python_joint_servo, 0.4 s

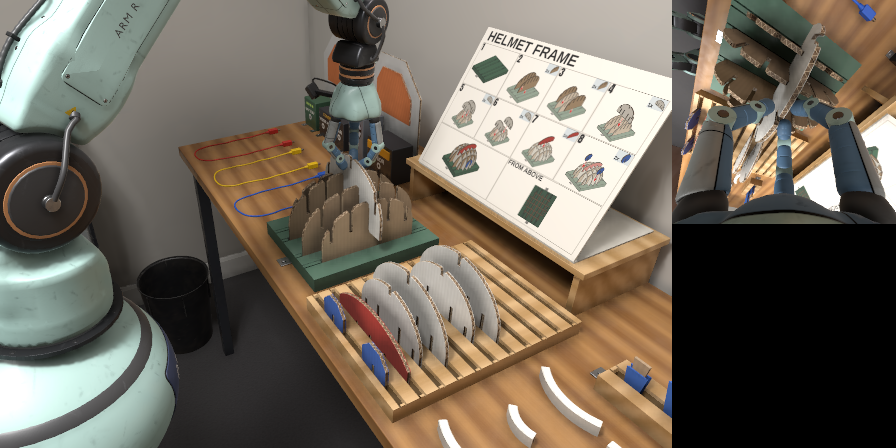R joints -21 32 93 -1 49 21, 488 202 153, -2 3 -100, 100 1 -2, 20, tips 0 -21 146, 15 9 146, -14 9 146. Torso joints 291. Base. Camera 34 -594 587, 39 75 -53, 88 -47 -1
arm.servo_j([-0.371, 0.560, 1.614, -0.011, 0.863, 0.365])
arm.gripper.move(0.020)
arm.move_thumb(0.000, -0.021, 0.146)
arm.move_index(0.015, 0.009, 0.146)
arm.move_middle(-0.014, 0.009, 0.146)
torso.move(0.291)
base.move(0.000, 0.000, 0.000)

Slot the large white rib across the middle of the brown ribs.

arm.servo_j([-0.371, 0.541, 1.601, -0.011, 0.895, 0.364])
arm.gripper.move(0.021)
arm.move_thumb(0.000, -0.019, 0.147)
arm.move_index(0.016, 0.009, 0.147)
arm.move_middle(-0.016, 0.010, 0.146)
